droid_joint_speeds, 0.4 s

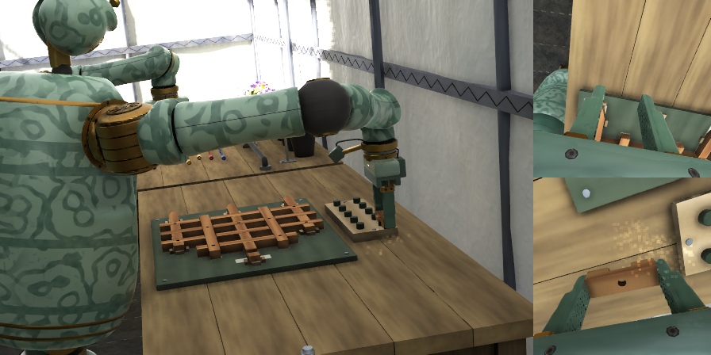R joints 111 51 -110 83 -111 93 -141, 575 -347 60, 1 0 -100, 58 82 0, 69. L joints 111 55 -90 99 136 -118 -38, 523 303 158, 0 0 -100, 85 -53 0, 37. Torso joints 236. Base. Camera -567 -1386 515, 62 75 -23, 75 -65 -10

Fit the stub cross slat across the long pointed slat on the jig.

[0.00, 0.18, 0.12, 0.78, -0.22, 0.10, 1.60, 0.47, 0.00, 0.00, 0.00, 0.00, 0.00, 0.00, 0.00, 0.67, 0.000, 0.000, 0.000, 0.000]
